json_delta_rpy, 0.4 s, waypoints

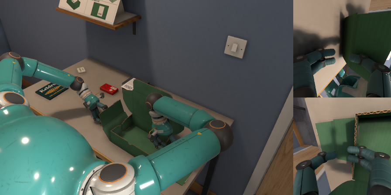R 471 -141 65, 1 -32 -95, 0 95 -32, 24, tips 0 -21 129, 12 20 131, -12 20 131. L 459 202 48, -1 -84 -55, -1 -55 84, 30, tips 0 24 129, 12 -23 131, -12 -23 130. Base. Camera -147 -479 871, 64 47 -61, 60 -80 2

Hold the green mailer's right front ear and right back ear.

{"right": {"position": {"x": 0.1, "y": -1.2, "z": -5.2}, "rotation": {"roll": -0.6, "pitch": 0.3, "yaw": -0.1}, "grip": 0.22, "thumb": {"thumb_x": 0.0, "thumb_y": 0.1, "thumb_z": 0.0}, "index": {"index_x": 0.0, "index_y": 4.0, "index_z": 1.0}, "middle": {"middle_x": 0.0, "middle_y": 5.5, "middle_z": 2.6}}, "left": {"position": {"x": 0.3, "y": -58.1, "z": 11.3}, "rotation": {"roll": -2.0, "pitch": -0.3, "yaw": 0.0}, "grip": 0.23, "index": {"index_x": 0.0, "index_y": -0.1, "index_z": -0.1}, "middle": {"middle_x": 0.0, "middle_y": -0.1, "middle_z": -0.1}}}
